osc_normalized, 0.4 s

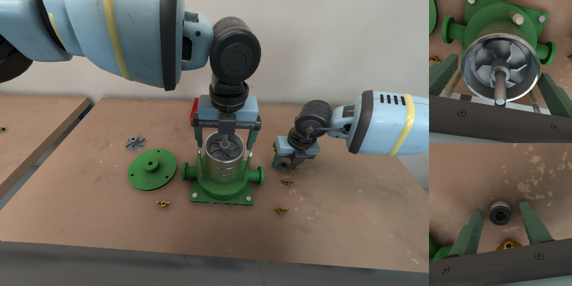R 494 -216 21, 0 0 -100, 0 -100 0, 52. L 440 -5 185, -1 0 -100, 0 -100 0, 110. Base. Camera 192 5 483, 64 4 -77, 6 -100 0

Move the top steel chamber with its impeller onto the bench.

[0.001, 0.005, 0.132, 0.000, 0.000, 0.000, 0.06, 0.002, -0.001, -0.106, 0.000, 0.000, 0.000, -1.00, 0.000, 0.000, 0.000]
